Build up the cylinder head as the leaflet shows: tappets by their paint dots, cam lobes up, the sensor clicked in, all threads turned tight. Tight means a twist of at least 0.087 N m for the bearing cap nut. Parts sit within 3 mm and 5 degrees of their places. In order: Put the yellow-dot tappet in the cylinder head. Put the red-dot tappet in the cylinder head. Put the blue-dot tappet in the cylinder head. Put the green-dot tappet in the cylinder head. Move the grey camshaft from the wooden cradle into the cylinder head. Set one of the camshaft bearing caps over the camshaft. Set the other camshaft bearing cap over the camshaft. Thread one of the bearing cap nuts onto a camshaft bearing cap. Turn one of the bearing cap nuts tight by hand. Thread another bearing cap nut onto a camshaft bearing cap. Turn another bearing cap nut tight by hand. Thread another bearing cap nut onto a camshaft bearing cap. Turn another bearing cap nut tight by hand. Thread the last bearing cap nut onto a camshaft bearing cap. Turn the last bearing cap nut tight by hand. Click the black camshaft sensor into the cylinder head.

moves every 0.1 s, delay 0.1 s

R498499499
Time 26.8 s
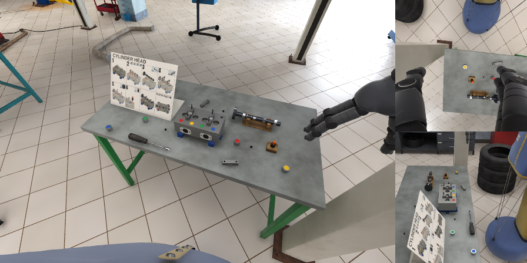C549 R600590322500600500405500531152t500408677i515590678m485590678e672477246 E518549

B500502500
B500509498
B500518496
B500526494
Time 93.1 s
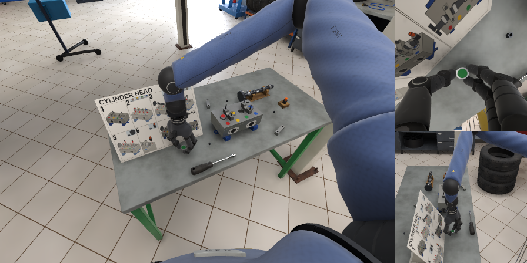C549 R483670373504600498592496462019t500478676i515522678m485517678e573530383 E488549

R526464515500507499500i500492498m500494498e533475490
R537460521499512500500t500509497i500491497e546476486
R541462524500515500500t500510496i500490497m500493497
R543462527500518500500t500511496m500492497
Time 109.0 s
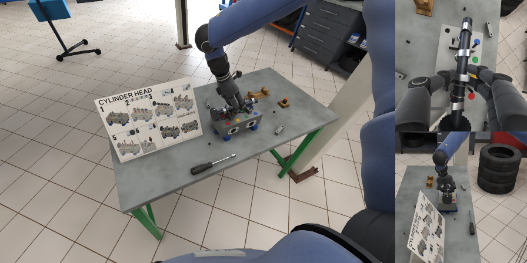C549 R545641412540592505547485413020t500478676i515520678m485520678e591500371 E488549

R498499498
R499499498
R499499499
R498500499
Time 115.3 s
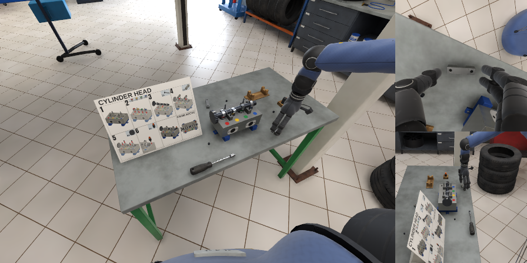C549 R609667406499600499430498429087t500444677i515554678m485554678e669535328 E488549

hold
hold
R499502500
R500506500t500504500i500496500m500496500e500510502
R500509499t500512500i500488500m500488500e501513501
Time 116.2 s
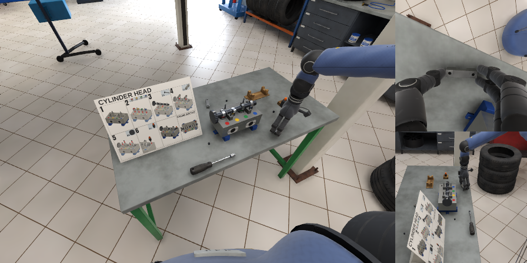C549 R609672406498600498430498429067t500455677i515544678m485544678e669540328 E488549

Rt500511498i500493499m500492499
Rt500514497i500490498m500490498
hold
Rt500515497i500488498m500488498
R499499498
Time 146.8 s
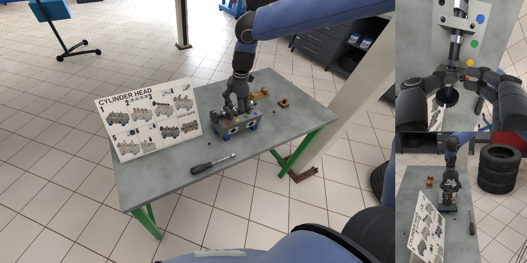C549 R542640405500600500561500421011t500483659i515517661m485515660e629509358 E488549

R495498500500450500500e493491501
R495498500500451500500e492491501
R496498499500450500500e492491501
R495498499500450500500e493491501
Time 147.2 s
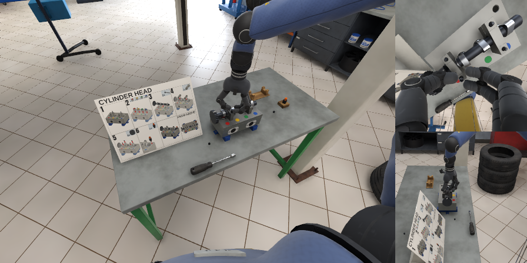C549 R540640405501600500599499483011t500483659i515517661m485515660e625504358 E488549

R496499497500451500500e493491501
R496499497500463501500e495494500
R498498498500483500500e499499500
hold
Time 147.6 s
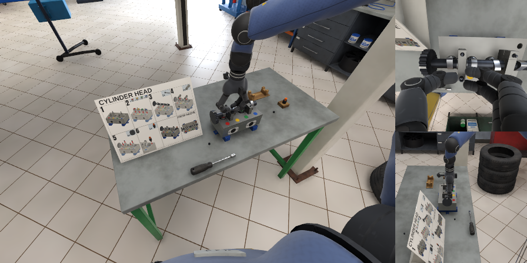C549 R539640405500600500591500542011t500483659i515517661m485515660e622500359 E488549

hold
R499499499500504500500t500501500i500499500
R500499499500521500500t500505500i500494500m500496501
R501499500500537500500
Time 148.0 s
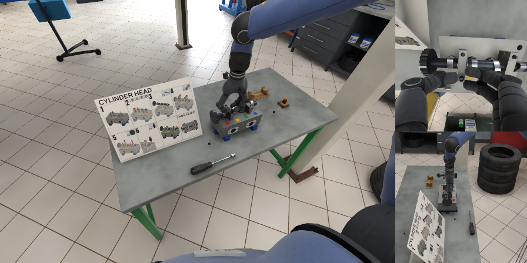C549 R539640405500600500592500538010t500483659i515516661m485515660e622500359 E488549

R501499500500530500500t500505499i500494499m500499500
R499499499501515500500t500504499i500494499m500501499e507511501
R499498499501507500500t500504500e507512501
R499498499500507500500e507513501
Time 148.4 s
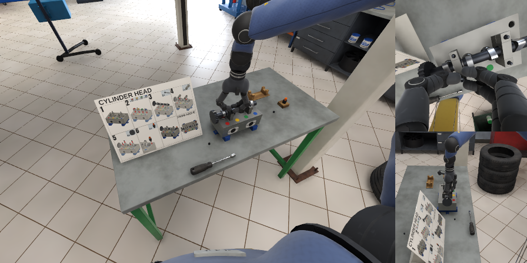C549 R539640405500600500600500503000t500489658i515509660m485515660e625504359 E488549

R501499499500521500500t500501498i500499499m500496498
R503499499500539500500t500505495i500495497m500491496
R503499498500547500500t500510492i500492495m500486494
R503499498500548500500t500512492i500492495e505510500
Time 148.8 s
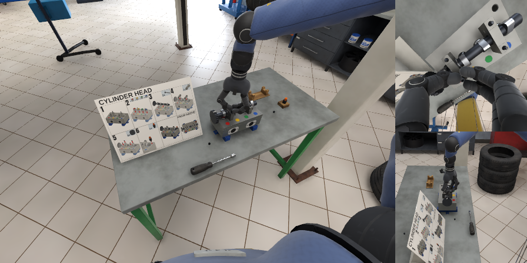C549 R541640405500600500593500463000t500490658i515505658m485515660e628509359 E488549

R503498497500548499500t500512492i500493496m500485493
R502499496500549499500
R501499496500548500500t500513491e508512499
R501499495500548500500i500495497e507510499
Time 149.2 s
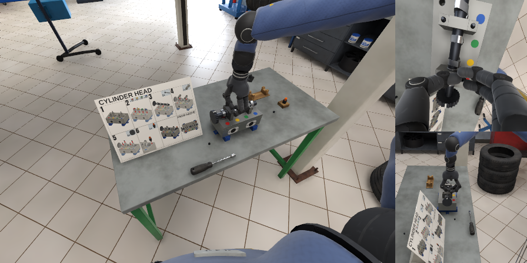C549 R542640404500600500545500411000t500490658i515502657m485515661e631513358 E488549

R500499495500548500500m500484492e506509499
R499499495500548500500e505509499
R499499495500547500500e503504499
R498499495500545500500e500501500
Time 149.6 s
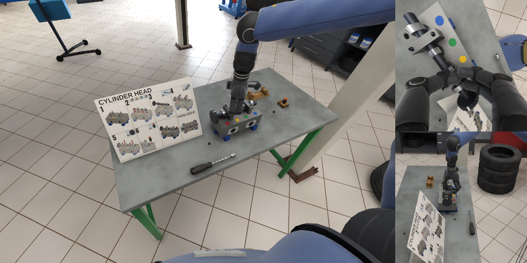C549 R543639403500600500475500403000t500490658i515502657m485515661e633516358 E488549

R497499495500545499500e499504502
R496499496500546500500e502508501
R496499496500547500500e503509501
R495499496500548500500e501509502
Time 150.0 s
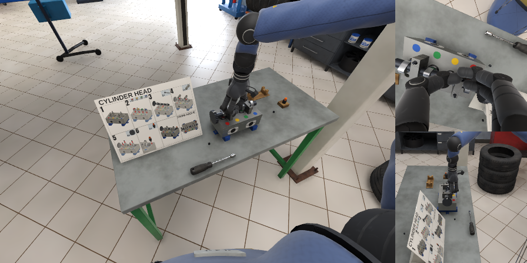C549 R542640402500600500420500440000t500490658i515502657m485515661e634517358 E488549

R495499497500548500500e500509502
R494499498500548500500e500508502
R494499499500548500500e499509503
R494499500500547500500e499509503
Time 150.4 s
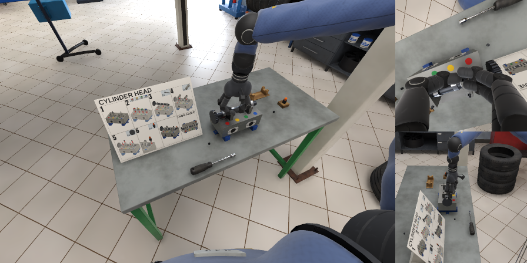C549 R541640401500600500400500508000t500490658i515502657m485515661e634520358 E488549

R494499500500547500500e499509503
R494499501500548500500e499509503
R495499502500548500500t500508495i500497498m500490495e499508503
R495499502500548500500t500501499i500499499m500498499e498507503
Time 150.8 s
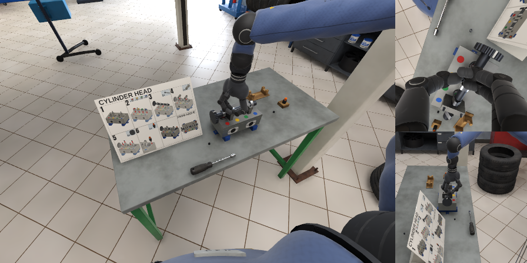C549 R539640401500600500430500572000t500490658i515501657m485515661e634523359 E488549

R496499503500545500500t500499500i500501500m500501500e500508502
R498499501500515500500t500497500i500503500m500503500e502504500
R500499498500478500500t500496500i500504500m500505500
R501498496500457500500t500494500i500510501m500506500
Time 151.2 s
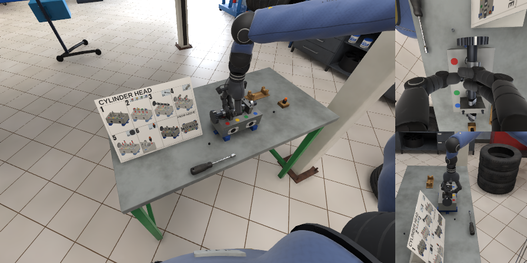C549 R538640402500600500462500592000t500488658i515503657m485516661e633525360 E488549

R502499496500452500500i500510502m500502499e503496497
R503499497500451500500i500509502m500498499e502494497
R503498498500452500500i500505502
R503498498500452500500i500503501e501496498
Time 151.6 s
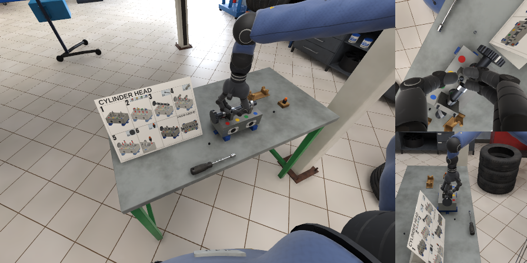C549 R540640401500600500411500545011t500483658i515514659m485518660e634522359 E488549

R503499499500453500500i500502501
R502498500500453500500m500499500e501495498
R503498500500452500500
R502498501500452500500e499494499
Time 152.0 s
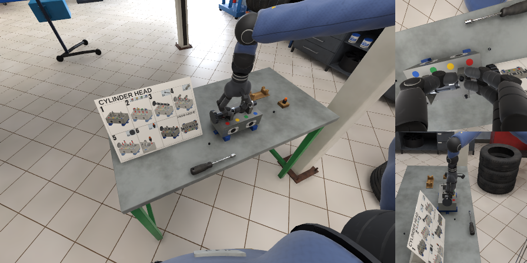C549 R541640401500600500401500485012t500482658i515516660m485517660e634520358 E488549

R501499502501452500500
R501498502501452500500e499494499
R501498502500452500500
R500498502500452500500e497494500
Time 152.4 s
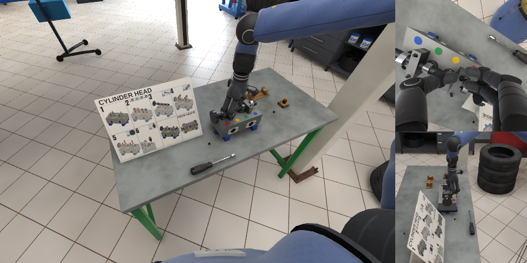C549 R542640402500600500436500423011t500482659i515516660m485516660e634517358 E488549

R500499502500452500500
R499498502501452500500e497494500
R499498502501452500500
R497498502500453500500e494494502
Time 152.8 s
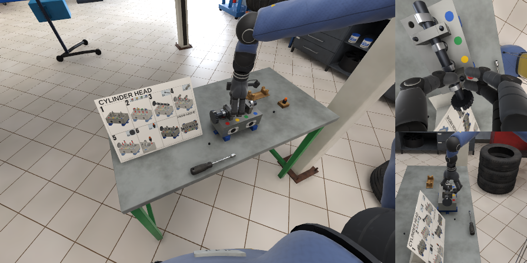C549 R542640403500600500503500400011t500482659i515516660m485516660e632514358 E488549

R497499502500453500500
R497499502500452500500e493492502
R497498501500452500500
R496498500501452500500
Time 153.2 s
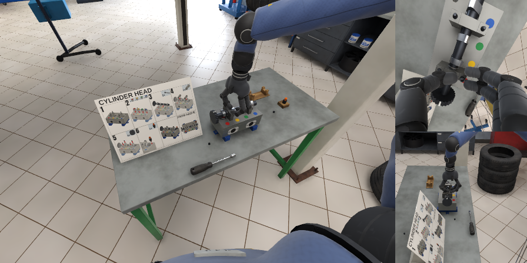C549 R541640405500600500574500433011t500482659i515516660m485516660e629510358 E488549

R495499499501452500500e493492501
R496498499500453500500e492490501
R497497499500469500500e497495500
R498499499500488500500
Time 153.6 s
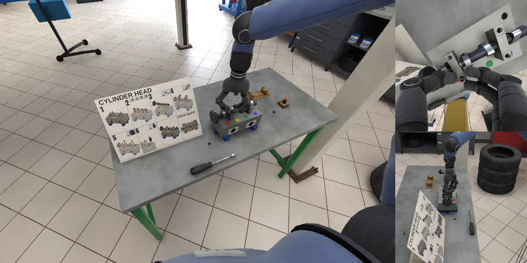C549 R540640405500600500600500495011t500482659i515516660m485516660e625506359 E488549

R499499499
hold
hold
hold
R499498499500507500500t500505500i500495500m500495500e507512501
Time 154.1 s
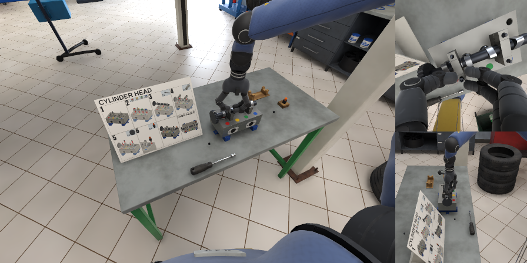C549 R540640405500600500600500499011t500482659i515516660m485516660e625505359 E488549

R499498499500512500500e512520501
R501499499500511500500t500505500m500498500
R500499499500507500500t500504500i500495500m500500499
R499499499500505500500t500504500i500495500m500501499
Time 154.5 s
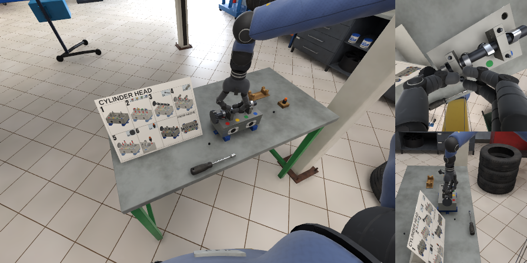C549 R540640405500600500599500487004t500487658i515512660m485514661e628510359 E488549

R499499498500508500500t500504500
R501498498500524500500t500500499i500500499m500498499
R503498498500540500500t500503497i500498498m500494498
R503499498500548500500t500507494i500495496m500490496e507511499
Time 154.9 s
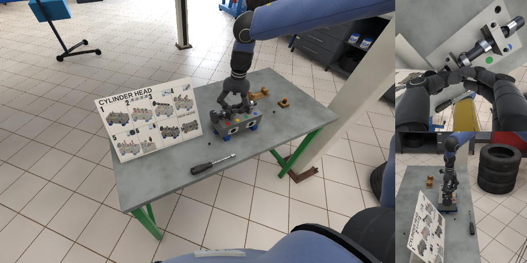C549 R541640405500600500595500468000t500490659i515507660m485516660e629511359 E488549

R503499497500549500500t500511492i500491495m500487493
R501499496500549499500
R501499495500548499500t500512492i500494497m500486493e505510500
R500499495500548500500m500485493e505507499
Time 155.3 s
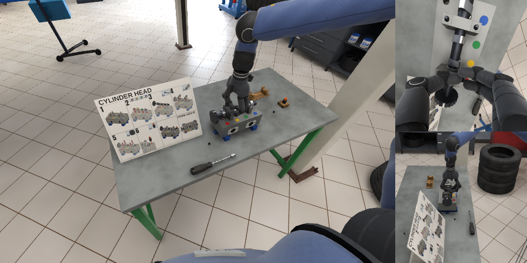C549 R542640405500600500550500414000t500491657i515503656m485515660e632516358 E488549

R499499495500547500500e504501498
R499499495500545500500i500495498e501501499
R498499495500545500500e501505500
R497499496500545500500e502509501
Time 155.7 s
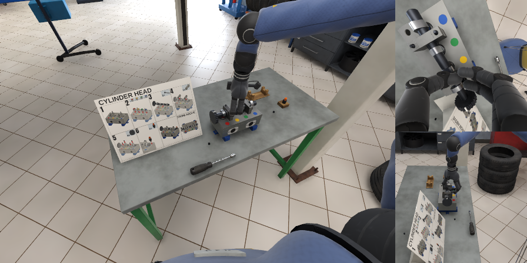C549 R543640403500600500491500400000t500491658i515502657m485515661e633516357 E488549

R496499496500547500500e503509501
R496499496500548500500e502508501
R495499497500548500500
R495499497500548499500
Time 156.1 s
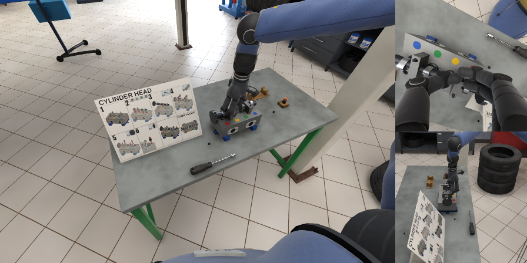C549 R542640402499600500424500435000t500491658i515502657m485515661e635519358 E488549

R495499498500548500500e498509503
R494499499499549500500e498507503
R495499500500548500500e500507502
R495499501500547500500e500508502
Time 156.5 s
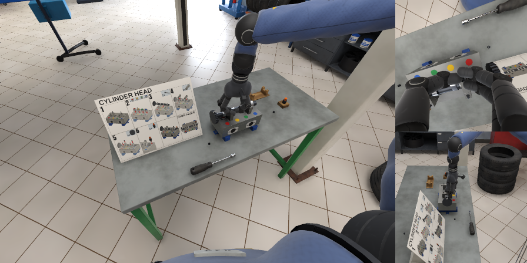C549 R541640400500600500400500502000t500491658i515502657m485515661e635522359 E488549

R495499501500547500500e500507502
R495499502500548500500t500513492i500495497m500484492e498508503
R496499503500549500500e498508503
R496499503500549500500t500507496i500497498m500491496e500508502
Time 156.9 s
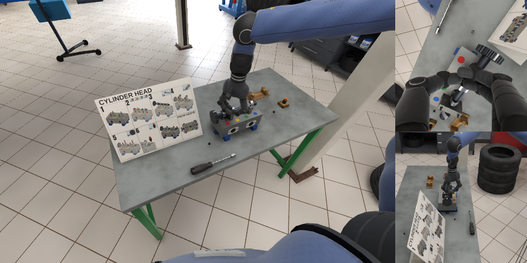C549 R539640401500600500425500567000t500491658i515502657m485515661e634524360 E488549

R497499503500548500500t500501500i500499500m500499500e500508502
R498500503500543500500t500499500i500501500m500502500
R500500500500512500500t500497500i500503500m500503500
R501499497500475500500t500496499i500504499m500505499e503500498
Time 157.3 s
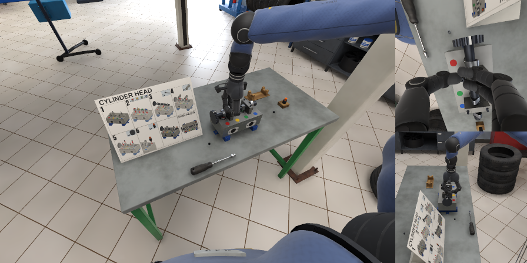C549 R538640402500600500486500599000t500490659i515502658m485515661e634527361 E488549

R501498496500456500500t500494500i500511501
R501498496500451500500i500511502m500500499e501494498
R502498496500452500500m500498500e502493497
R502498497501452500500i500505502e503495497
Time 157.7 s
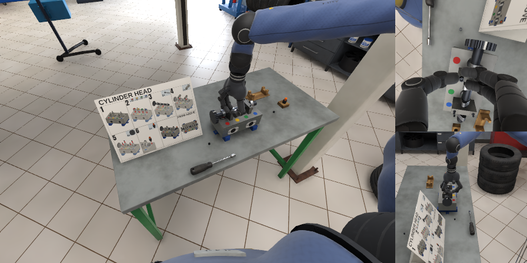C549 R539640401500600500439500579008t500484658i515511658m485519660e634526360 E488549

R503499498500452500500t500499500m500498500
R504498499500452500500e503496497
R503498499500453500500e502495497
R502498500500453500500
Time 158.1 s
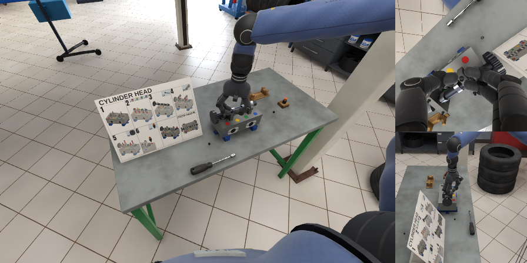C549 R540640401500600500402500519011t500483658i515516660m485516660e635523359 E488549

R502499500500452500500e500496499
R502498501501452500500
R502498501501452500500e500493498
R502499501500452500500
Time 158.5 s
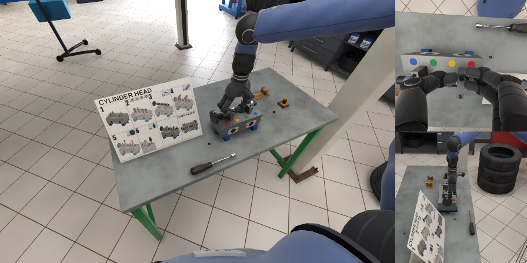C549 R542640401500600500413500450011t500483658i515516660m485516660e635520358 E488549

R501498502500452500500
R500498503501452500500e497494500
R499498503501452500500
R499498502500453500500
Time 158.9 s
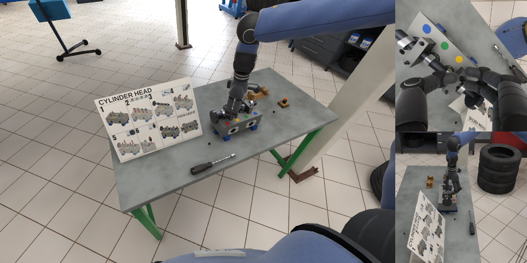C549 R543640402500600500459500409011t500483658i515516660m485516660e634517358 E488549

R498499502500452500500e496495501
R498499502501452500500
R497498502501452500500e495492501
R496498501500453500500
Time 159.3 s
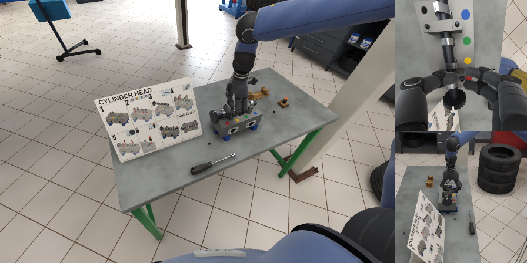C549 R542640404500600500530500405011t500483658i515516660m485516660e632514358 E488549

R496498501500452500500
R496499501501451500500e493493502
R496498500501454500500e493491501
R497498499500471500500e496495501
